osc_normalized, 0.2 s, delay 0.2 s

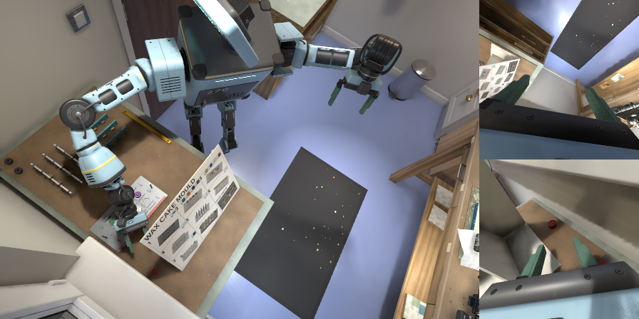R 600 -491 899, 86 8 -50, 10 -100 0, 54. L 402 324 1280, 29 -17 -94, 51 86 0, 110. Base. Camera 746 -341 1974, -32 28 -90, 32 93 18

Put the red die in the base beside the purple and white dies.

[0.012, -0.003, -0.004, 0.000, 0.000, 0.000, 0.02, 0.000, 0.000, 0.000, 0.000, 0.000, 0.000, -1.00, 0.000, 0.000, 0.000]
